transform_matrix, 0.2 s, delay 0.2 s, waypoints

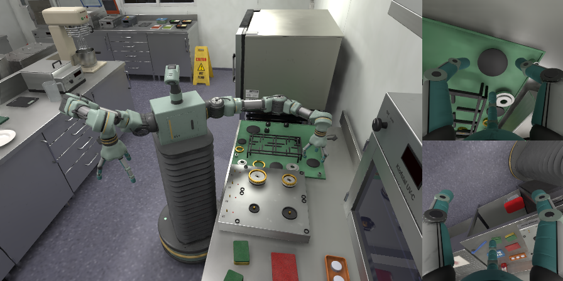R 416 -345 353, 0 0 -100, 0 100 0, 142, tips 0 -82 147, 71 41 147, -71 41 147. L 398 675 73, 0 0 -100, 98 20 0, 90, tips 0 53 146, 46 -27 146, -46 -27 146. Base. Camera 1297 -248 1080, -76 26 -60, 35 93 -5
right matrix: -1.000 0.001 0.000 0.416 0.001 1.000 0.000 -0.345 0.000 0.000 -1.000 0.353; gripper: 0.142; thumb: 0.000 -0.082 0.147; index: 0.071 0.041 0.147; middle: -0.071 0.041 0.147
left matrix: -0.203 0.979 0.001 0.398 0.979 0.203 -0.002 0.675 -0.003 0.000 -1.000 0.073; gripper: 0.090; thumb: 0.000 0.053 0.146; index: 0.046 -0.027 0.146; middle: -0.046 -0.027 0.146
base: 0.000 0.000 0.000

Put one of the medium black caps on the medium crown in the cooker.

right matrix: -1.000 0.001 0.001 0.416 0.001 1.000 0.001 -0.345 -0.001 0.001 -1.000 0.353
left matrix: -0.203 0.979 0.001 0.398 0.979 0.203 -0.003 0.675 -0.003 0.000 -1.000 0.058; gripper: 0.091; thumb: 0.000 0.052 0.146
